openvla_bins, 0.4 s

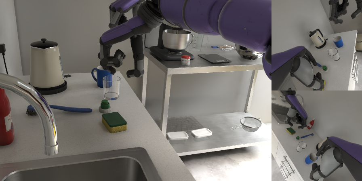R -50 -253 1302, -7 93 36, -81 16 -57, 23, tips 29 47 196, 29 117 198, 11 76 129, -17 70 116, -37 68 104. L -56 -57 1000, -7 92 39, 93 20 -30, 24, tips 29 -47 195, 29 -117 198, 11 -76 130, -17 -70 116, -37 -68 104. Camera 491, 4 -93 -38

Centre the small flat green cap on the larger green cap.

done
